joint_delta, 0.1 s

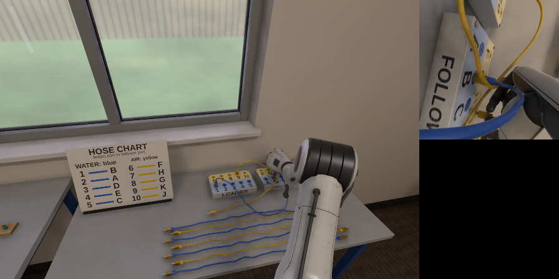R joints 34 43 98 134 35 123, 755 -410 67, 49 -72 -49, 81 58 -4, 0, tips 20 51 156, 26 78 157, 9 64 89, -15 61 79, -31 59 72. Torso joints 469. Base. Camera 27 140 775, 82 -15 -56, -18 -98 0

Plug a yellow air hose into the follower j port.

R502504493481483529500t508523487i504479487m500500500r500500500l501500500 B500500500
